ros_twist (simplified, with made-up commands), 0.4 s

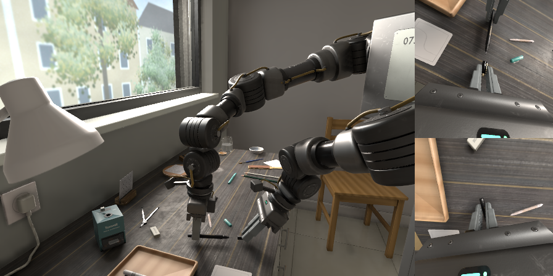R 627 -186 24, 8 -3 -100, -36 -93 0, 9. L 496 -138 26, 57 -22 -79, -37 -93 0, 12. Camera 770 412 461, -27 -93 -26, -96 28 -1

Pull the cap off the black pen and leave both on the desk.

right_twist: {linear: {x: 0.006, y: -0.001, z: -0.018}, angular: {x: 0.00, y: 0.00, z: 0.00}}
right_gripper: {position: 0.000}
left_twist: {linear: {x: -0.022, y: 0.007, z: -0.020}, angular: {x: 0.00, y: 0.00, z: 0.00}}
left_gripper: {position: 0.000}
